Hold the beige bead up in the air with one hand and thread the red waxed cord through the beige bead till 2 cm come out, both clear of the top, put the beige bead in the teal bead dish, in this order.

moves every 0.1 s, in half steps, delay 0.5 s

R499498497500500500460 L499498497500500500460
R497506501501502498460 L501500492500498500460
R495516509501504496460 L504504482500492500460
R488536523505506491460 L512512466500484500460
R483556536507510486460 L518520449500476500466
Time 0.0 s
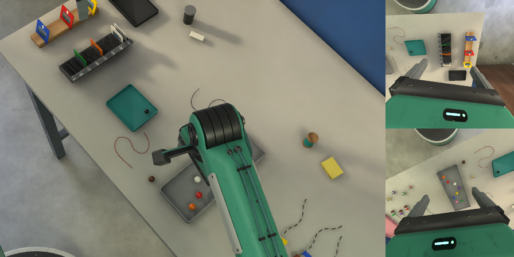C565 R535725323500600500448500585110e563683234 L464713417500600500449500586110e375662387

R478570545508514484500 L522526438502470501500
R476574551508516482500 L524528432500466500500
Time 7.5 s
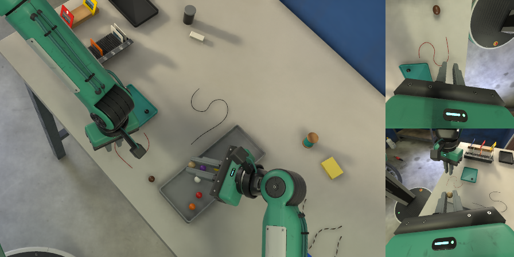C565 R533735330425555537535486592015e568727219 L491766350500600500414500450016e426656388

L505532498499502497500
L501524498
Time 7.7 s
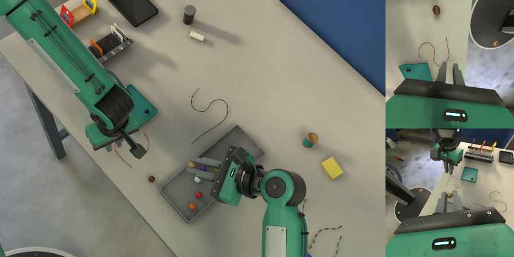C565 R533736330425555537535486593015e568727219 L491766350500600500414500450016e426656388

L498514499
L499506497
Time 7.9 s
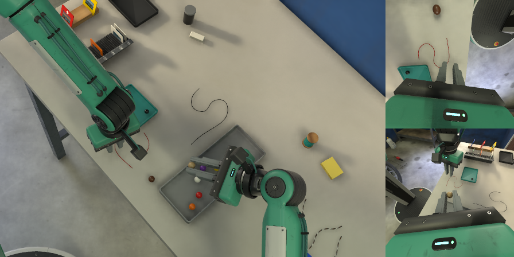C565 R533736330425555537535486593015e568727219 L492769350500600500413500450016e428656389

L499506497
L499506497500500500484
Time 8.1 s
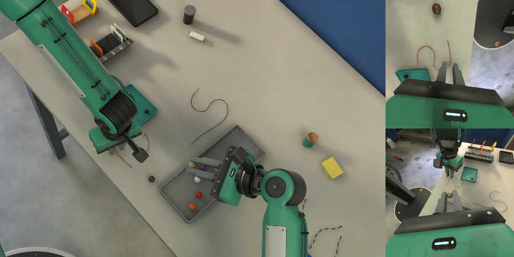C565 R533736330425555537535486593015e568727219 L493773350500600500413500451016e431658389

hold
hold
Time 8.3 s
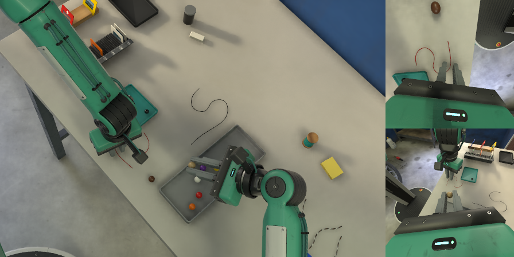C565 R533736330425555537535486593015e568727219 L493775350501600499413500451016e432660389

L501500498500500500505
hold
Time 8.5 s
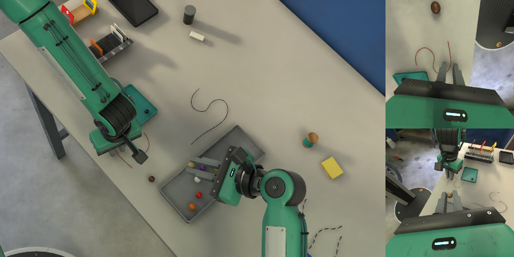C565 R533735330425556537535486593015e568727219 L493775350501600500413500451016e433660389

hold
hold
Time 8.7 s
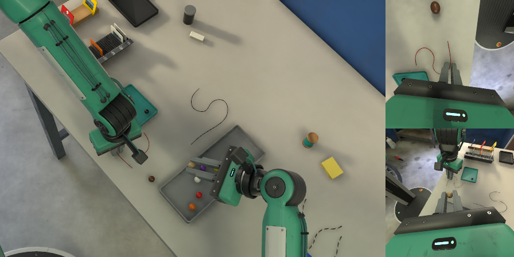C565 R533736330425555537535486593015e568727219 L493775350501600500413500451000e433660389

hold
R490498503 L496488499
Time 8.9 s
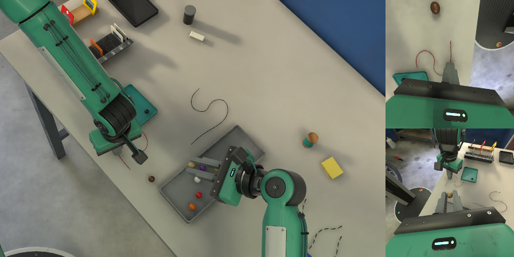C565 R533736330425555537535486593015e568727219 L493775350501600500413500451000e433660389

R478498509 L494476500
R457498521 L490456503496496499500
R441498530 L488440504491492497500
R433500536 L482432509487486495500
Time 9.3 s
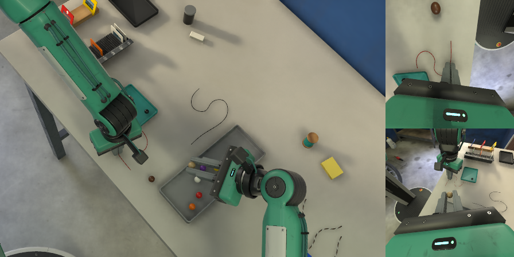C565 R533736330425555537535486593015e568727219 L493775350501600499413500451001e433660389

R427500538 L475430512483482494500
R427498538 L469430515481480493500
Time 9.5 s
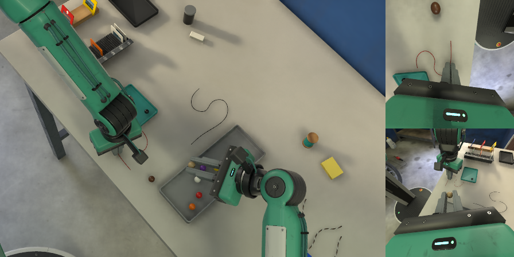C565 R533736330425555537535486593015e568727219 L493774350501600499413500451001e432659389

R427496538e484494547 L466434518481480493500e391536515
R427498538e484492547 L461444522481480493500e389552514
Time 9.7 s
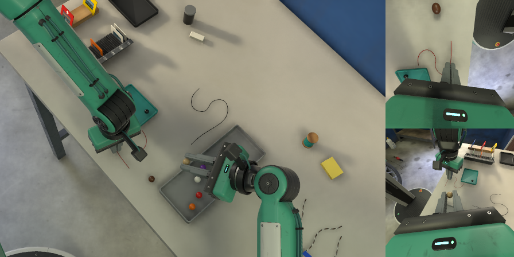C565 R529736333425555537535486593015e568727222 L492770351501600498413500450001e428658389

R427498538 L455456527481480493500
R427498538 L446468532480480495500
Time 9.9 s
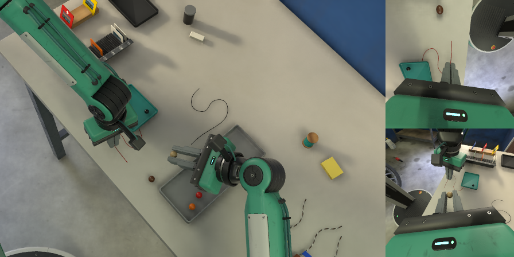C565 R521736337425556536535486593015e566727226 L490763352503600494416499446001e418657391

R428498536 L443478537480480495500
R433498536 L440486538481480493500
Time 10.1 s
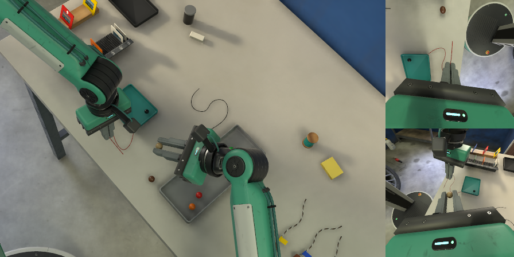C565 R513736341425556537535486593015e565728231 L487755354507599487420497440001e406659392

R440498532 L443488535483482494500
R454498522 L457490525484484497500
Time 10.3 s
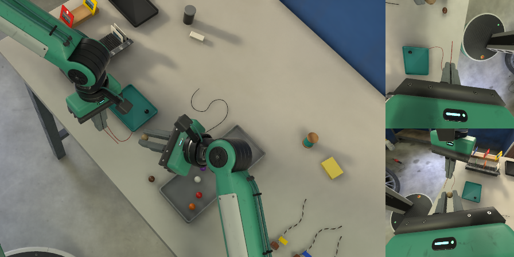C565 R505736346425556536535486593015e563726236 L483749357511597480425495434001e392665394

R473498512 L476492515486486497500
R491498501 L498490499492490499500
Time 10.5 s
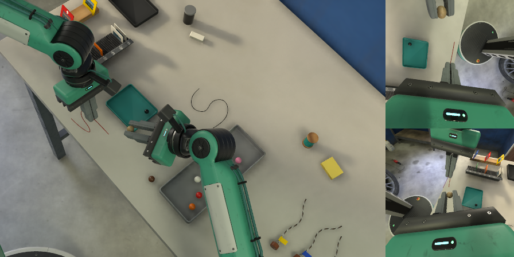C565 R497736350425556536535486593015e560726242 L477745360515595474430491429001e379674394

R497498497 L514490490496494499500
L515492488500498500500
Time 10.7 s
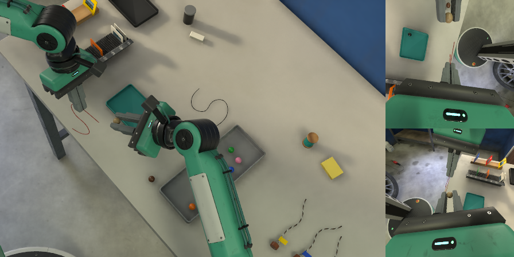C565 R489736354425555536535486593015e557726247 L470744365520593468436488424001e367690393

L509496493
hold
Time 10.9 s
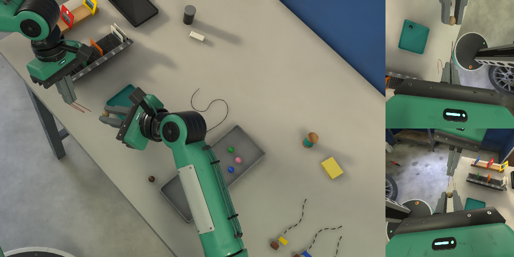C565 R484736358425556536535486593015e555725251 L465742368524590463440484422001e361707392

hold
hold
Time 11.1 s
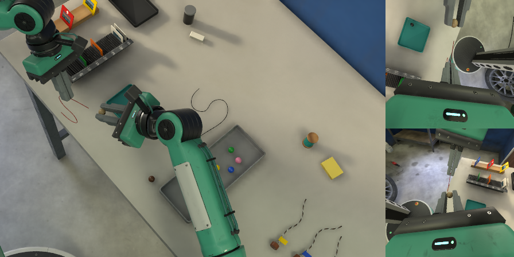C565 R483736358425555537535486593015e554725252 L465742369527588461443481420001e360712391

hold
hold
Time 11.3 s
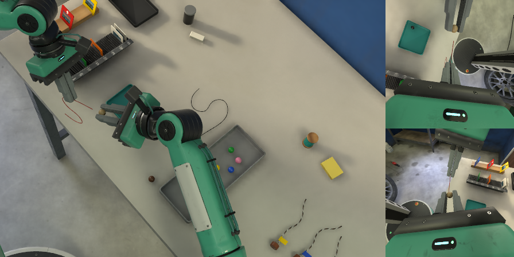C565 R483736358425555537535486593015e554725252 L467741368527588461444481419001e360708391

hold
hold
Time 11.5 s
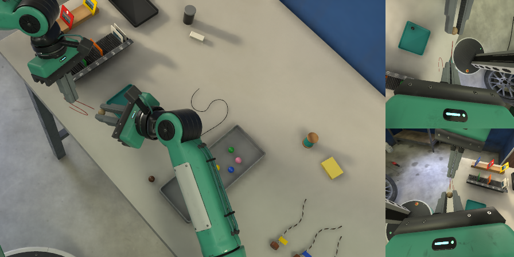C565 R482736358425555537535486593015e554725252 L467741367527588461444481419001e361706392

hold
hold
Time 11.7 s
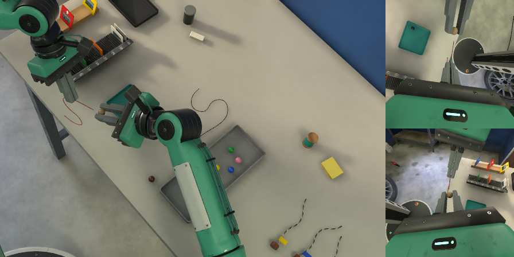C565 R482736358425555537535486593015e554725252 L467741368527588461444481419001e361706392

hold
hold
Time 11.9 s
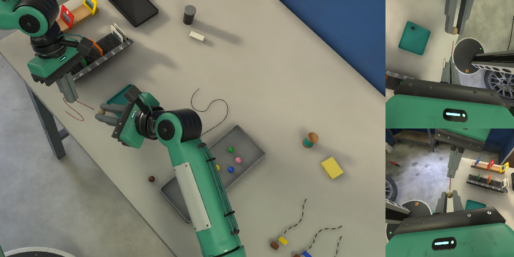C565 R482736358425555537535486593015e554725252 L467741367527588461444481419001e361706392

hold
hold
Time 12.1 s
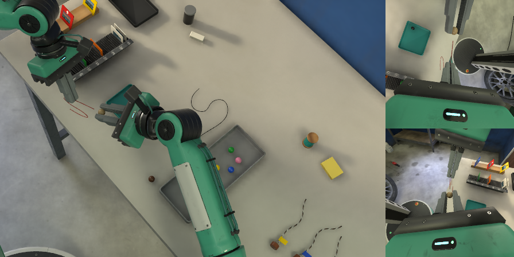C565 R482736358425555537535486593015e554725252 L467741368527588461444481419001e361706392

hold
hold
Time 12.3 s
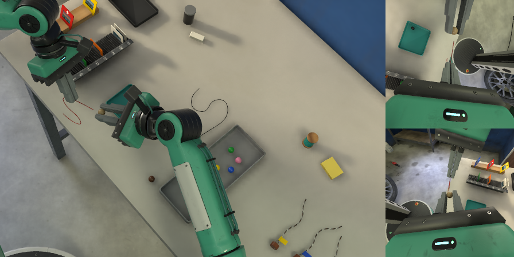C565 R482736358425555537535486593015e554725252 L467741367527588461444481419001e361706392

hold
hold
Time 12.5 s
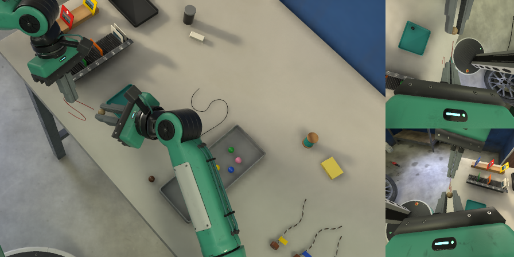C565 R482736358425555537535486593015e554725252 L467741367527588461444481419001e361706392

hold
hold
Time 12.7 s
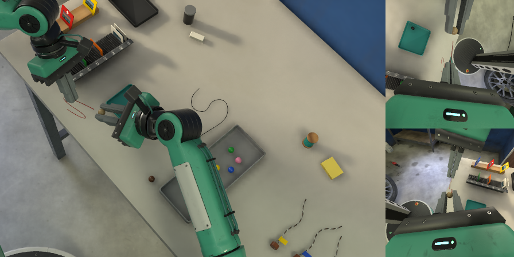C565 R482736358425555537535486593015e554725252 L467741367527588461444481419001e361706392

hold
hold
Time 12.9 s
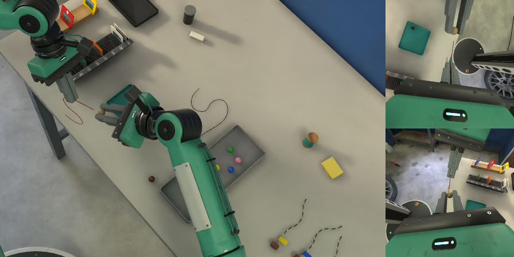C565 R483736358425555537535486593015e554725252 L467741367527588461444481419001e361706392

hold
hold
